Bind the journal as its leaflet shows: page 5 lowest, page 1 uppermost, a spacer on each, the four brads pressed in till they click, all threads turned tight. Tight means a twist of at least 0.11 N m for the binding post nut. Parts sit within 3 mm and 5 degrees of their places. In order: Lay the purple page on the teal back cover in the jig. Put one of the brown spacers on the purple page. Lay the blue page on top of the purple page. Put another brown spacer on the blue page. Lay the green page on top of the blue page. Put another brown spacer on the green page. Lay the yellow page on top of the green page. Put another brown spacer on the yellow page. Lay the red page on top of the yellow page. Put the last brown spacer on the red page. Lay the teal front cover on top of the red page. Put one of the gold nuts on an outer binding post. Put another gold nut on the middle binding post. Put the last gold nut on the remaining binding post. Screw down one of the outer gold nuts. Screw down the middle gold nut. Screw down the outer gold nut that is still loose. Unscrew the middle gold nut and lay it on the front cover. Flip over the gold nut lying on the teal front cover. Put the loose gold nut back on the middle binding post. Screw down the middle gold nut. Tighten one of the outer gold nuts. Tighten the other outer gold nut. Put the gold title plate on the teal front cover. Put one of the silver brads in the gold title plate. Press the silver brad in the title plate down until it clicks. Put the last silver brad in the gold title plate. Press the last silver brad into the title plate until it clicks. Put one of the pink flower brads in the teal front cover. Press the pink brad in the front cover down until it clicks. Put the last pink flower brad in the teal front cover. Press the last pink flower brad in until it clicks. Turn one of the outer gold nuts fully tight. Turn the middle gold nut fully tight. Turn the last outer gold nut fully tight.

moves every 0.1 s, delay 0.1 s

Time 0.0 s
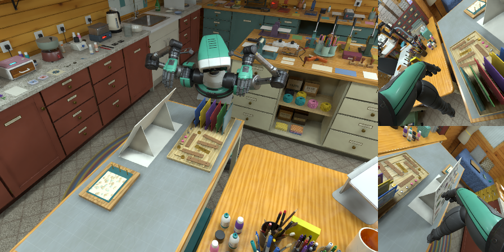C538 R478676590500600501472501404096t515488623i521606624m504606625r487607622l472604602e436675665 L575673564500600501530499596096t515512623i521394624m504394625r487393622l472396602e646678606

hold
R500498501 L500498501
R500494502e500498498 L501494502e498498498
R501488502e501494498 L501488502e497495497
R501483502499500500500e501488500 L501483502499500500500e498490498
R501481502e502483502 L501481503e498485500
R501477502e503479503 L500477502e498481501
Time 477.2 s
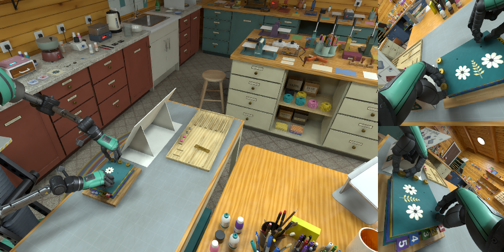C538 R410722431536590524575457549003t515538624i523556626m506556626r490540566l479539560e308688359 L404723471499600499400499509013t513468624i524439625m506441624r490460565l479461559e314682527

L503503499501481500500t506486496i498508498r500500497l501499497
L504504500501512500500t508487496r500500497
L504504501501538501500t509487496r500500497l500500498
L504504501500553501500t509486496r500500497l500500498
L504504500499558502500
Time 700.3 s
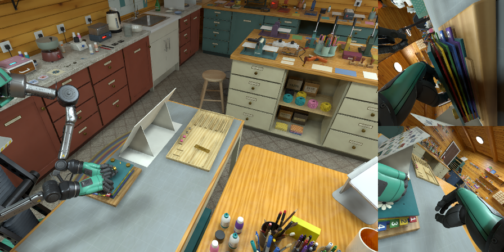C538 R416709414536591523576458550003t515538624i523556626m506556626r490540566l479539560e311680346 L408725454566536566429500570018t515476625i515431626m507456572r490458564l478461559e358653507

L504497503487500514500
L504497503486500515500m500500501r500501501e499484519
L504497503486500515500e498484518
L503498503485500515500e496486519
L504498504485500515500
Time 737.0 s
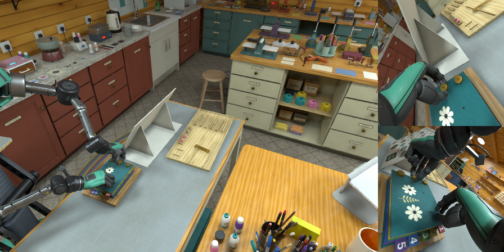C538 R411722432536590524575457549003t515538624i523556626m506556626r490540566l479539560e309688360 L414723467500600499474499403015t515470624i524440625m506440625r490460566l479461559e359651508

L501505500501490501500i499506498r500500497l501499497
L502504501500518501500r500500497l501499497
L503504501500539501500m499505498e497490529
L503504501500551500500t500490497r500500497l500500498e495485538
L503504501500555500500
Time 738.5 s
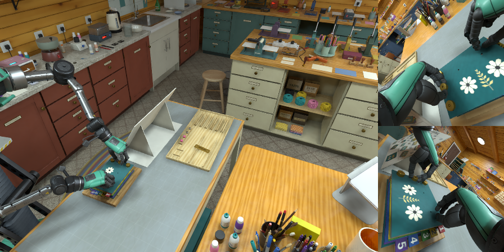C538 R411722432536590524575457549002t515539624i523556626m506556626r490540566l479539560e309688360 L414724466500600501409499542013t515468624i524440625m506441625r490458556l478459551e347636536

L502502502500499500500t500501500i500499500m500500499
L502502501500475501500t500502500i500499500m500499500e494518503
L502502501499457500500t500502500i500498500m500498500
L503501502499448499500t500503500i500498500m500498500
L503500501499446499500t500504501i500494500m500494500r500501502l501500502e514515478
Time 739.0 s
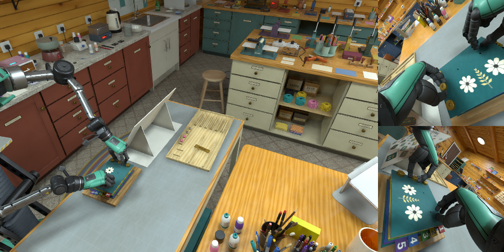C538 R411722431536590524575457549003t515539624i523556626m506556626r490540566l479539560e309688360 L413724467499600500405499530018t515471624i524438626m506438625r490459556l478460552e346638536

L503500500499445499500i499494499m500494500r500501506l501502503
L503501499499445499500t500496501i500506500m501504501r500501509l501501508
Rt500487503 L502502499500446500500t500493500i500505500m501504501e521516458
L501502500500446500500t500493500i500505500m500505500l500500504
L501501500500446500500t500498500i500506500m500506500
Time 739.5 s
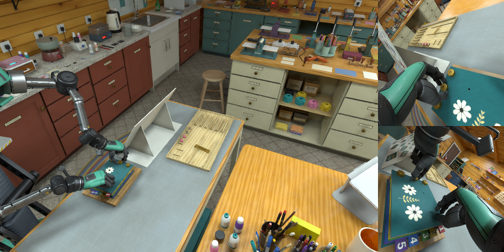C538 R411722432536590524575457549003t515539624i523556626m506556626r490540566l479539560e309688360 L414724467500600499419500441018t515471625i524438626m507438626r490460565l479461559e353646523

L501502500500446501500e513514454
L501502500500446501500t501499499i500500499m500506499
L501502499500453501500t501492498i499502498m500502498
L501504499500473501500t502487496i498504498m499503497r500499498l500499498
L502504499500498501500t502484496i498508498m499504498r500500497l501500497
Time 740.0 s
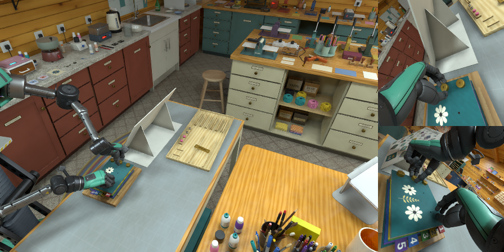C538 R411722432536590524575457549003t515538624i523556626m506556626r490540566l479539560e309687360 L414723467501600500496500400015t514470625i524440625m507442626r490460566l479461560e359653503

L503503501500525500500t503487497l501499497e499493517
L503503501500544500500t503491498i499508498m500503499r500500497l501499497
L504503501500553500500t503490497r500500497
L504503501501554501500t503488497i498509497m500503498l500500498e491484539
L504503501501554500500t502487496m500504498r500500497l500500498e489482539
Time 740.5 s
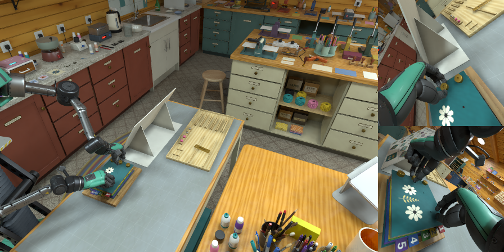C538 R411722432536590524575457549002t515539624i523556626m506556626r490540566l479539560e309687360 L414724467500600500456500410013t514468625i525439626m506442625r491460561l479460555e357650512

L504504500500554500500l500500498e486483538
L503504500500554501500m500503499r499499497l500499498e483485536
L503503501500553501500t504487497l500499498e483485532
L502504501500553501500
L502504500500552501500r500499499l500499499
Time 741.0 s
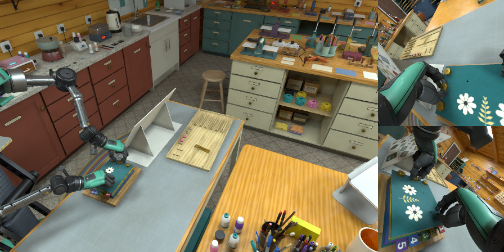C538 R411722432536590524575457549003t514539624i523556626m506556626r490540566l479539560e309688360 L414724467500600500402500482012t513468624i524440626m506442625r490459557l479459552e350642531

L502505500500548501500e493485512
L501505500500544501500e501478504
L502504500500532500500t502488496r500498499
Rt501487503 L502504500500516500500
hold
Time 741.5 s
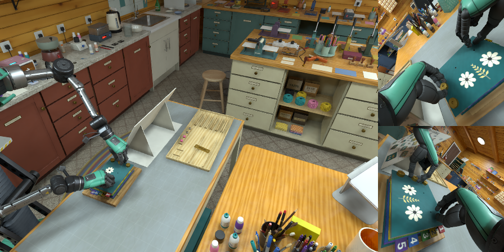C538 R411722432536590524575457549003t515539624i523556626m506556626r490540566l479539560e309688360 L414724467501600500417501555012t515468625i524439626m506442625r490458556l478458551e347634537

hold
Lt501489497
L502503500500498502500t500495499i499504499m500502500
L502502500500494502500t500501500i500499500m500499500
Rt500486502 L501502500500478502500e495515502
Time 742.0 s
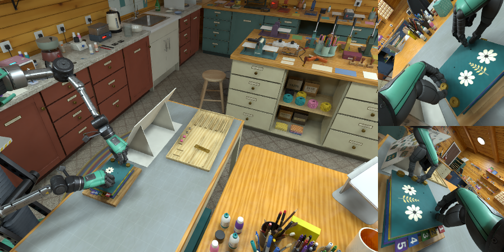C538 R411722431536590524575457549002t515539624i523556626m506556626r490540566l479539560e309688360 L414724467501600500419501558013t514468624i524439626m506442625r490457556l478458551e347633537

L501502501499460501500t501501500i500498500m500498500
L503501501499448499500t501502500i500498500m500498500
L504501500499445499500t500504500i500497500m500498499e513519479
L503501499499445499500t500506500i500494499m500492499r500501502l500500502e519515471
L503501500499445499500t501496500i500505499m501502500r500503510l501503508
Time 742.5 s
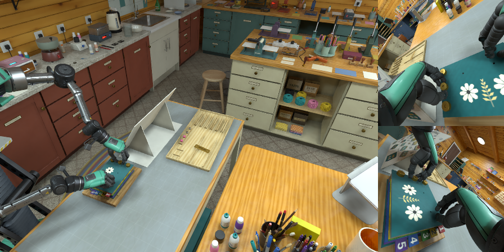C538 R411722432536590524575457549003t515539624i523556626m506556626r490540566l479539560e309687360 L413724467500600500400500500020t514471624i524435626m505438625r490457556l478458551e347642534

L503501501500444499500t501493500l501503508
L502501501500444500500i500505500m501504500e520517456
L501501500500444500500t500499500i499505500m500505500
L502501500500445500500t501497499i499501500m500501500
Rt501487503 L501502500500445501500t501492498i499502499m500503499l500500499e511513453
